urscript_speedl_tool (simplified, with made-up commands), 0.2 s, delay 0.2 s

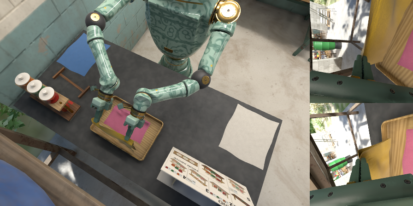R -307 845 269, -39 59 -71, 29 81 52, 2. L -148 843 180, -39 59 -71, 29 81 51, 2. Base. Camera 1035, -2 92 39, 100 2 0

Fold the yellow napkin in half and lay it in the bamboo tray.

right: speedl(in_tool([0.000, 0.000, 0.000, 0.00, 0.00, 0.00]), a=5)
right: rq_move(255)
left: speedl(in_tool([0.000, 0.000, 0.000, 0.00, 0.00, 0.00]), a=5)
left: rq_move(255)
set_base([0.000, 0.000, 0.00])
